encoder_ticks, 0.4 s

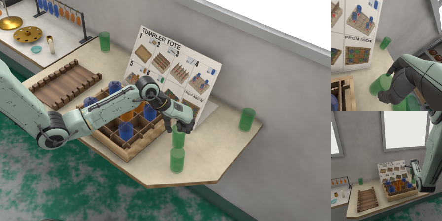R joints 24 15 91 -16 -72 25, 613 -280 93, 0 0 -100, 65 -76 0, 33, tips 20 20 148, 19 92 150, 8 52 90, -14 49 79. Torso joints 752. Base. Camera -168 -810 1160, 55 43 -72, 64 -77 3
2326,2222,3082,1872,1224,2335,33,20,20,148,19,92,150,8,52,90,-14,49,79,752,0,0,2048

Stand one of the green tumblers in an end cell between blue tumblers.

2326,2221,3082,1871,1225,2335,16,20,31,147,21,81,149,8,52,86,-14,49,76,752,0,0,2048
